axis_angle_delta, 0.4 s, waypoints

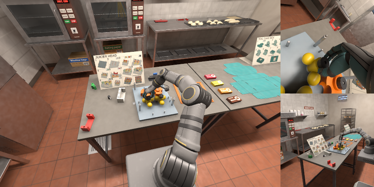R 529 -28 96, 1 0 -100, -5 100 0, 33, tips 12 15 104, 18 61 105, 4 61 105. Base. Head -12 47. Camera 18 142 713, 67 -14 -73, -20 -98 0

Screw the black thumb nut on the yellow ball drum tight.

position: -0.2 -0.1 -0.2; rotation: -0.01 0.02 1.00 26.9; gripper: 2.5; thumb: 0.0 0.5 0.0; index: 0.0 0.0 0.0; middle: 0.0 -0.8 0.1
